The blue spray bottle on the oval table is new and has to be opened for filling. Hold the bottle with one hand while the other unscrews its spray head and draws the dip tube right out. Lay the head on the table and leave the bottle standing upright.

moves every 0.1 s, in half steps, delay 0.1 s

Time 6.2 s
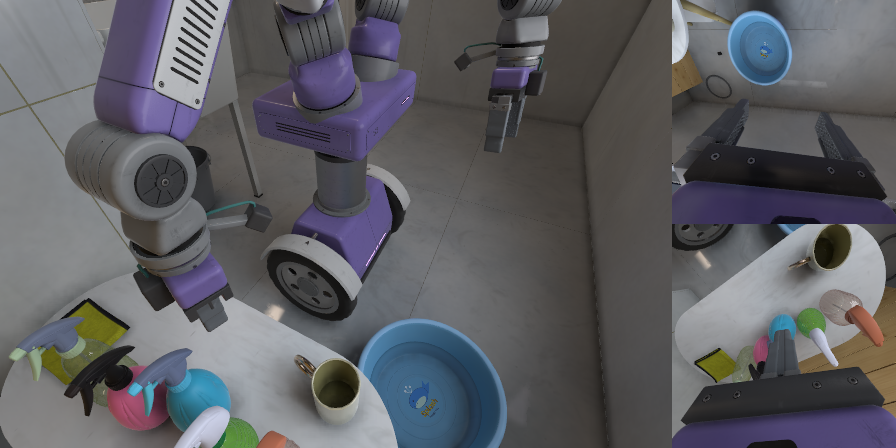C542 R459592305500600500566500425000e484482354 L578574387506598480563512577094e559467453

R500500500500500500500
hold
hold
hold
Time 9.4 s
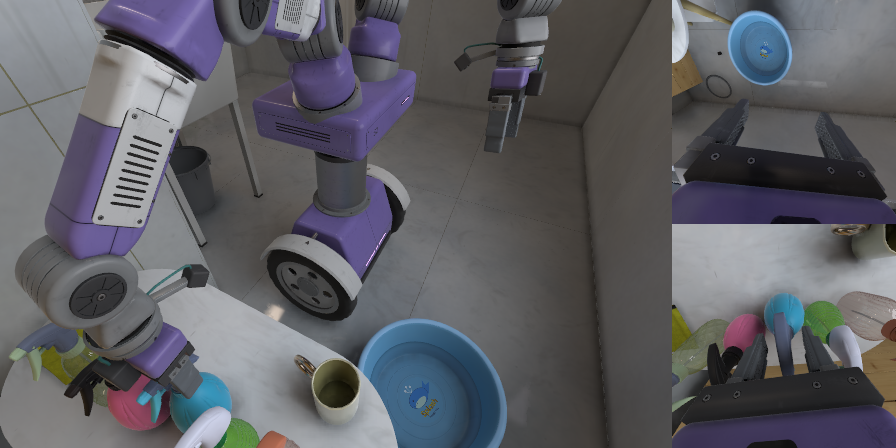C542 R442614295500600501591500459050e471506344 L578574387506598480563512577094e559467453

R500526500
R500510500
R500504500
hold
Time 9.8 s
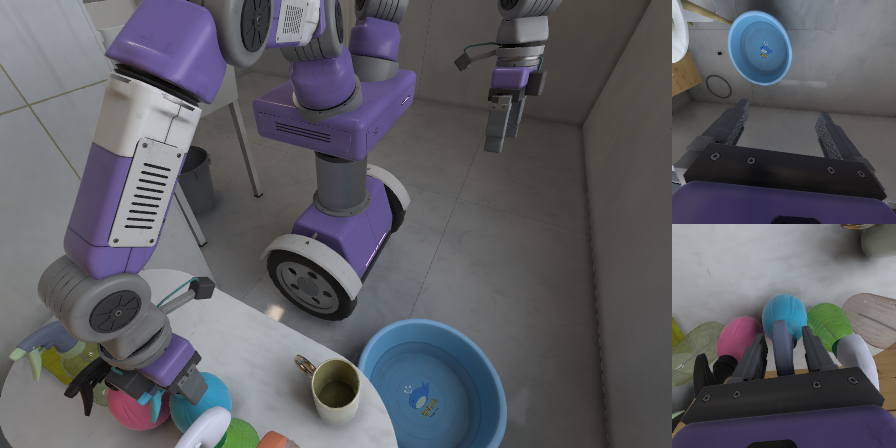C542 R442619295500600500592500460050e471510343 L578574387506598480563512577094e559467453

hold
hold
R500500500500500500460
R500500500500500500460
R500500500500500500460
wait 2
R500500500500500500465
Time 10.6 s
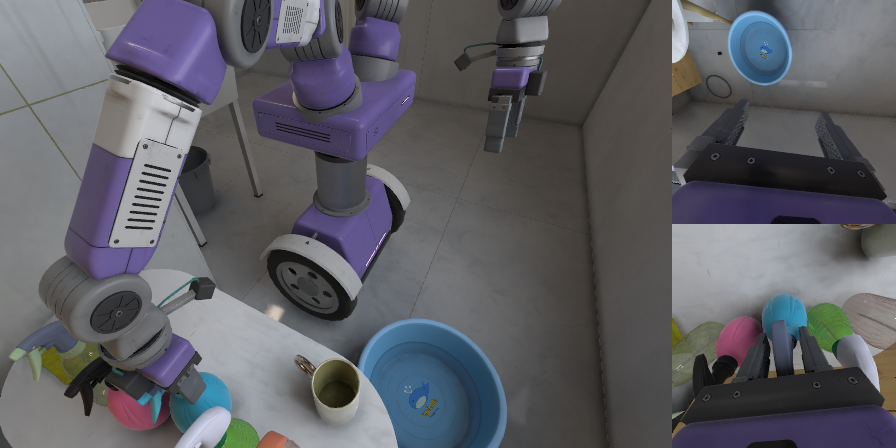C542 R442620295500600500592500460042e471511343 L578574387506598480563512577094e559467453

hold
hold
R501492501
R501478504500502500500
R505456509500504500500
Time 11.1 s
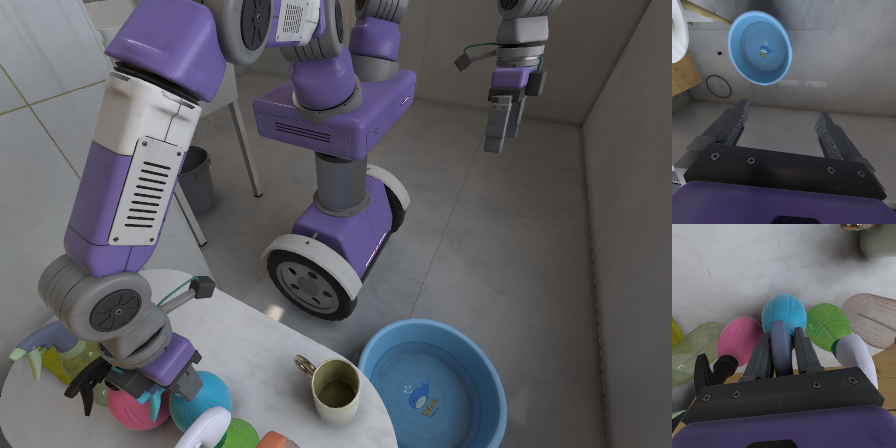C542 R442618295500600500591500460031e471510343 L578574387506598480563512577094e559467453

R511434515500508500500
R522422523500518500500
R534424534501530499500
R551432543501542499500 L496504496496504498500
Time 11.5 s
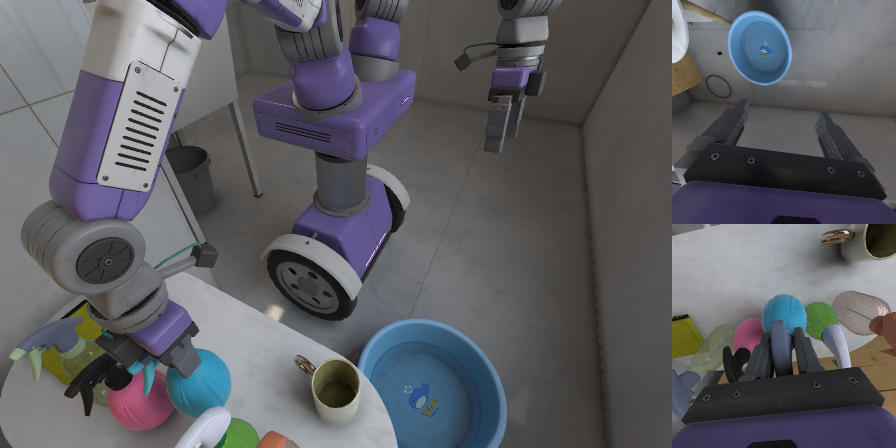C542 R445606298499600499588500453031e474497346 L578574387506598480563512577094e559467453

R565442549501550499500 L488512490490510495500
R576458550500554500500 L474524478480518494500
R587474547500558500500 L459536464469528490500
R596488545503558500500 L448546456461534484500
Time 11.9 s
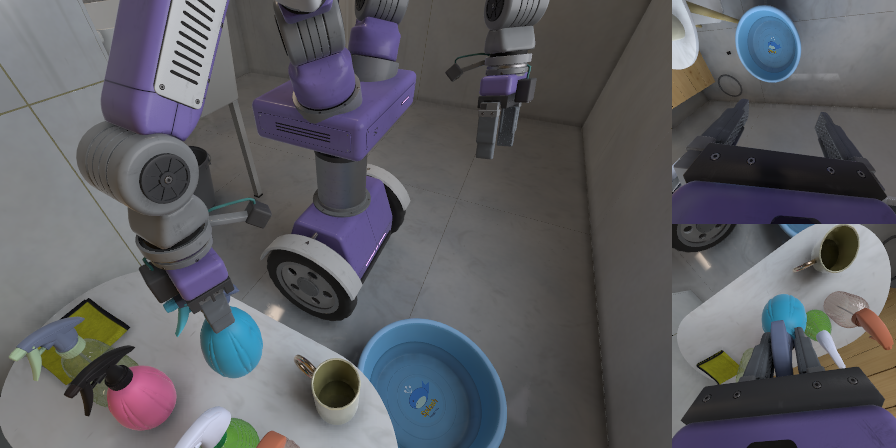C542 R458593308500600499566499425031e483481355 L575577384507596472569516571094e558467452

R600494541503556500500 L440548452457538483500
R602498539500558500500 L435548451455540484500
R602498539500558500500 L435548451454542486500
R602498539501558499500 L434548452454542483500
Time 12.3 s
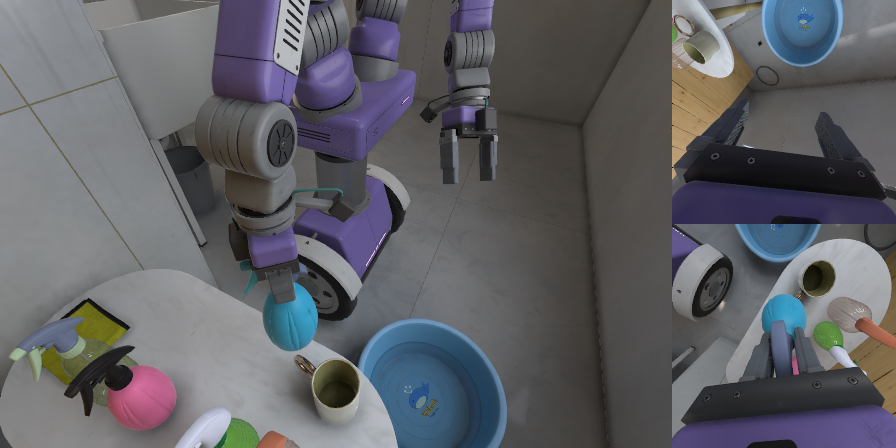C542 R482592319500600500522500403031e496474361 L561588373504579439589525538094e553473442

R605500539501558499500 L432548454454540483500
R605500539500558500500 L434548455454540483500
R603498541500556500500 L434546455454542483500
R600498541500556500500 L432546456454540483500
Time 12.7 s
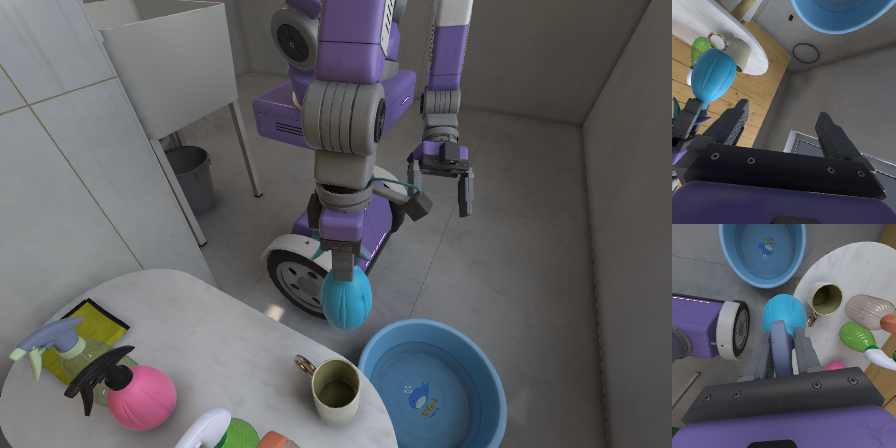C542 R505591328500600500479500402031e511471368 L547599363490555417598519501094e548490427

R595500540500554500500 L431546458455540484500e483618455
R579500544500548500500 L439542458461534487500e484606468
R556500546500538500500 L449534457471526492500e484586480
R538500550501530499500 L462526456482516495500
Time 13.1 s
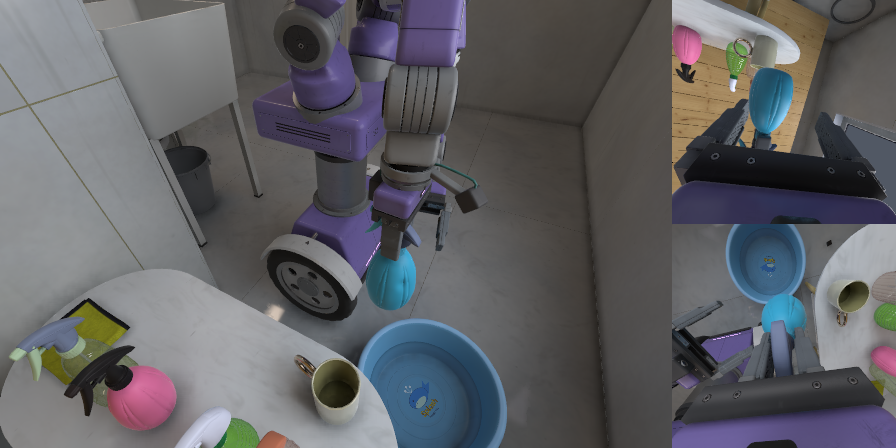C542 R522591336500600500447500415031e526470378 L534607354473533410596505473094e544514418

R525500548501526499500 L475520455
R517500542500520500500 L483514461497502497500
R512500530500512500500 L490508471
R506500519500506500500 L495504483
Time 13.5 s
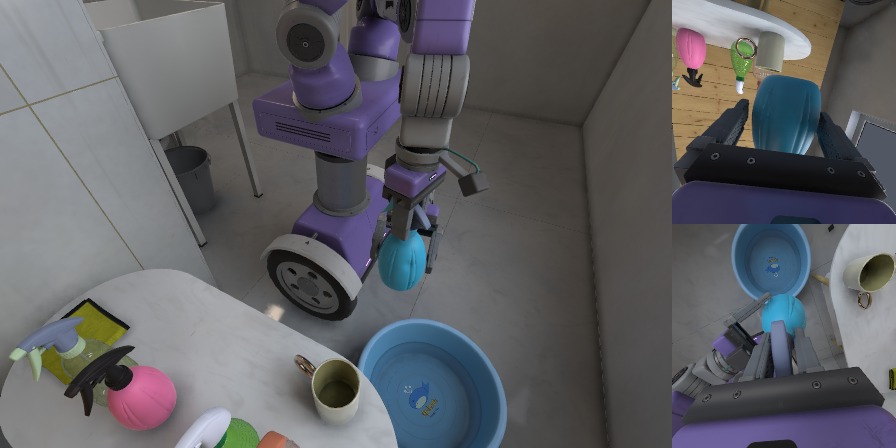C542 R529591347500600500431500428031e530469386 L528612344466526409594500465094e542524416

hold
hold
hold
L500500500500500500494
hold
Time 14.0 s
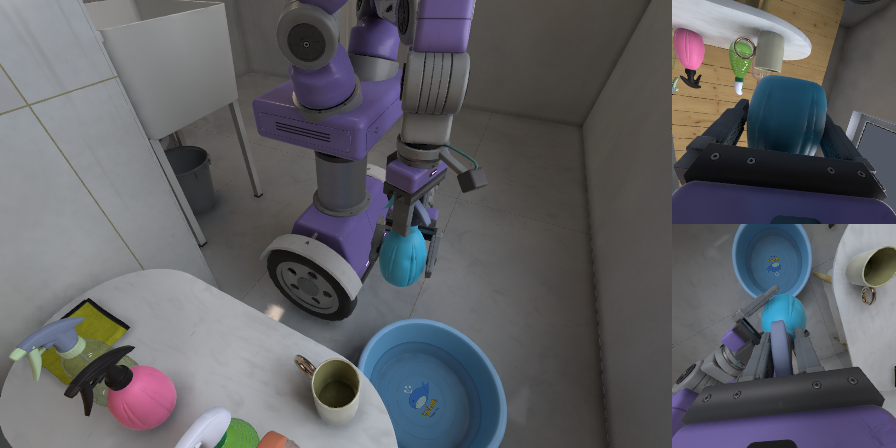C542 R529591348500600500429500429031e530468387 L527612343467526409594500465094e541525416

hold
hold
L500500500500500500494
hold
